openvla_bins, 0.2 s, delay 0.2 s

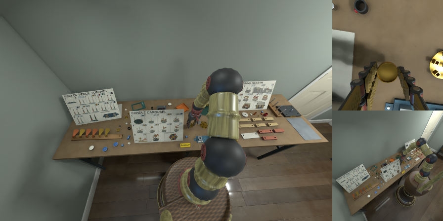R 228 131 1009, -1 61 79, 97 -19 16, 40. Base. Camera 938, 0 -61 -79

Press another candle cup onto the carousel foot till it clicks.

141 102 128 128 107 101 61 128 128 128
